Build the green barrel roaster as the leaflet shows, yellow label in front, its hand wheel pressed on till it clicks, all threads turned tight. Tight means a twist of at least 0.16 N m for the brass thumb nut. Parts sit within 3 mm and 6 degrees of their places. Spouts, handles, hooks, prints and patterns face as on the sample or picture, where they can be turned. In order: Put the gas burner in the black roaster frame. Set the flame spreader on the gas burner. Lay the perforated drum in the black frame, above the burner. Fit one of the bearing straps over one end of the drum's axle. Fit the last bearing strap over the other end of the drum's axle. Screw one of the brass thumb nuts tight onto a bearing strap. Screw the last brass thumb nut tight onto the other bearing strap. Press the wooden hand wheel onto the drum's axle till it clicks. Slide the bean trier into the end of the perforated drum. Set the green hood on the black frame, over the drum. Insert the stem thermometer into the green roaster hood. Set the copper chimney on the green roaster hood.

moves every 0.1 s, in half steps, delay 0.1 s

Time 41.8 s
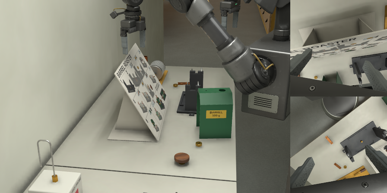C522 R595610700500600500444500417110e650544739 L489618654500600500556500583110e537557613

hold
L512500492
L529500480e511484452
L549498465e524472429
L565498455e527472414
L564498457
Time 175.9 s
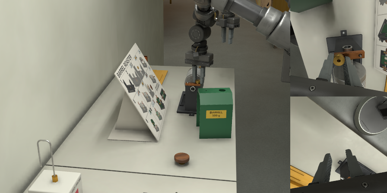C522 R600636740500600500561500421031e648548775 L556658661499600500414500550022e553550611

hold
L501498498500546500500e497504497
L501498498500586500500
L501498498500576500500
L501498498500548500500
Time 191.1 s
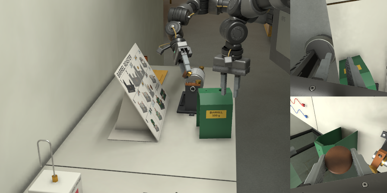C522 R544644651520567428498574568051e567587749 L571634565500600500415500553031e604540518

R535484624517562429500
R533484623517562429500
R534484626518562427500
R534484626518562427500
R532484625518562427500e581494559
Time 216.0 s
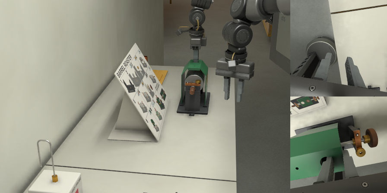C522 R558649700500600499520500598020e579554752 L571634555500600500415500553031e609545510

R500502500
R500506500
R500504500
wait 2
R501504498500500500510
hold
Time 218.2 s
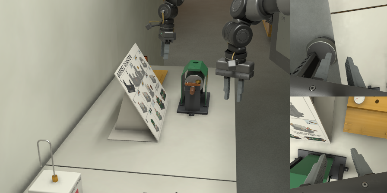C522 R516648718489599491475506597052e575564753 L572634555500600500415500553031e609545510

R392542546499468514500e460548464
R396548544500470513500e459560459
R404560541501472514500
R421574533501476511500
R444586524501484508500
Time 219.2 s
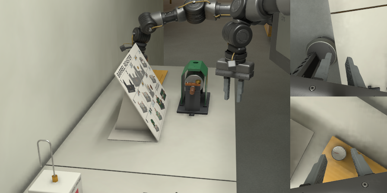C522 R483677732479597486444500583052e560594734 L571634555500600500415500553031e609545510

hold
hold
R498514499500498500500
R497528497
R498534496
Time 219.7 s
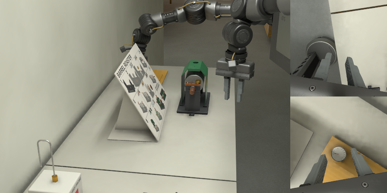C522 R483679732478597486444500583052e560595734 L572634555500600500415500553031e609545510

R500530497
R500520500
hold
R500502500
R501500498500500500481
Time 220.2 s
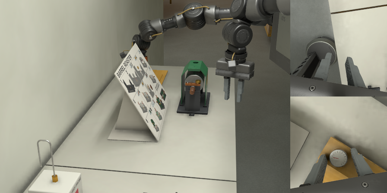C522 R482685732479597486444500583052e559600731 L571634555500600500415500553031e609545510

hold
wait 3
R500500500500500500495
hold
R500500500
hold
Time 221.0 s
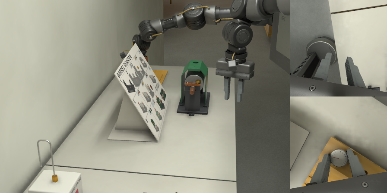C522 R483685732479597486444500583036e559600731 L572634555500600500415500553031e609545510

R500496500
R500480500
R500460500
R502444501
R502434501
R503414500
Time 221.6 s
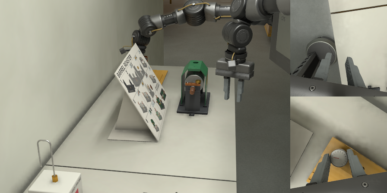C522 R483676732478597486444500583036e560592734 L571634555500600500415500553031e609545510

R501392498
R507382495
R515382489
R538396472
R562414456
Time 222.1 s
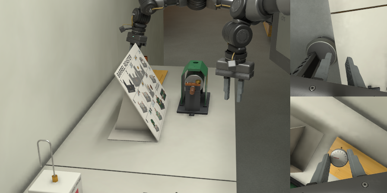C522 R485647730478597486444499583036e564571739 L571634555500600500415500553031e609545510

R581440442
R593466434
R595476428
R595480425
R596482424e527480524
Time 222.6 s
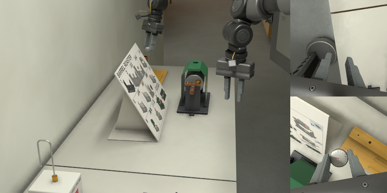C522 R508634713478596486444499583036e577562754 L572634555500600500415500553031e609545510

R598482425e525464510
R599482426e520462501
R601482425e512468492
R601484425e504472483
R598490425e498472475
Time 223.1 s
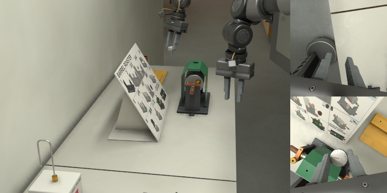C522 R532629695478596486444499583036e581555755 L572634555500600500415500553031e609545510

R587510432e487482469
R574530442e478494464
R546542463e476510475
R521544484e480518486
R505528497
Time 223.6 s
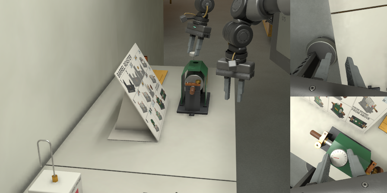C522 R553634679478597486444499583036e576553747 L572634555500600500415500553031e609545510

hold
hold
hold
hold
R500500500
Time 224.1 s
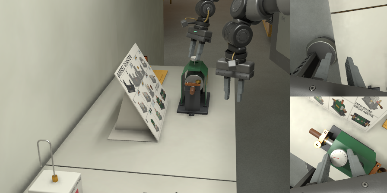C522 R553636679478597486444500583036e576553747 L572634555500600500415500553031e609545510

hold
R499502502
hold
hold
hold
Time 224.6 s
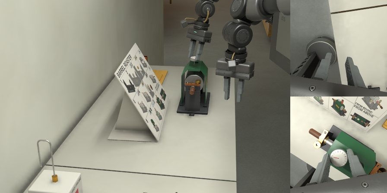C522 R553637679479597486444500583036e576554747 L572634555500600500415500553031e609545510

R501502498
R501506498
R501508498
R501506498
R501506498
R500506500
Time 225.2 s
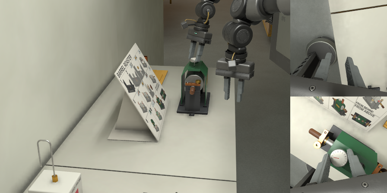C522 R553638678478597486444500583036e575554747 L572634555500600500415500553031e609545510

hold
hold
hold
R500508500
R500516500
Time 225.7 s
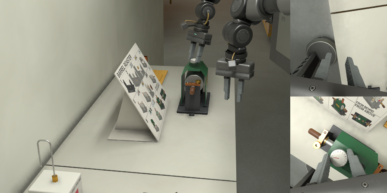C522 R553639678478597486444500583036e575555746 L572634555500600500415500553031e609545510

R500520500
R500518500
R500516500
R502512501
hold
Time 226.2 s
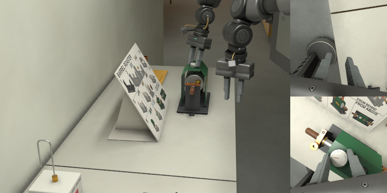C522 R553644678478597486444500583036e573559746 L572634555500600500415500553031e609545510

hold
R500502500
R500502500500500500511
hold
hold
hold
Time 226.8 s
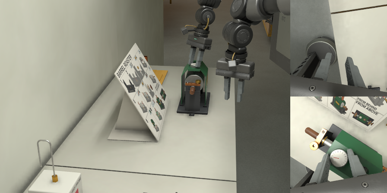C522 R553644679479597486444500583045e573559746 L572634555500600500415500553031e609545510

hold
hold
R500488500
R500464500
R495444512500502500500
R481440542500506503500
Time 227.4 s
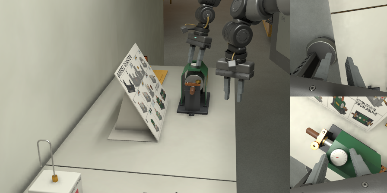C522 R553640679478597486444500583047e576555748 L571634555500600500415500553031e609545510

R467460574499512504503e547492559
R455494602499516504500e547518572
R447520617501518506500e543540574
R446532619501518506500e541548570
R447532615501518506500e540548561
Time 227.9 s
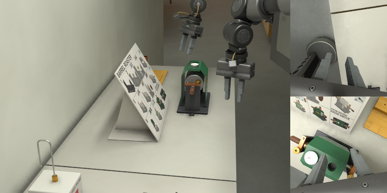C522 R542636703473596488455498589050e588561766 L572634555500600500415500553031e609545510

R447530615501518508500e541546554
R447530615501518508500e539544547
R447532617501518508500e535544542
R447532617499518507500e532538534
R447532615499518507500e525532526
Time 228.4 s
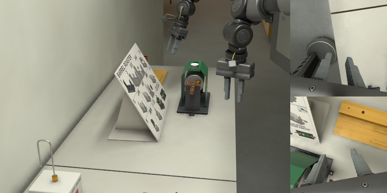C522 R529643731466594493469496595050e596571777 L572634555500600500415500553031e609545510

R446532616499518507500e522528521
R444530615500516510500
R447530615500516510500
R447530615498518509500
R446530616498518509500
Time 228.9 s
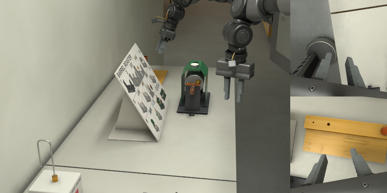C522 R513653766459591497487497599050e600580782 L572634555500600500415500553031e609545510

R444530615498518509500
R444530612498518509500
R446528606500516510500
R455524590500512510500
R467518566499510507500
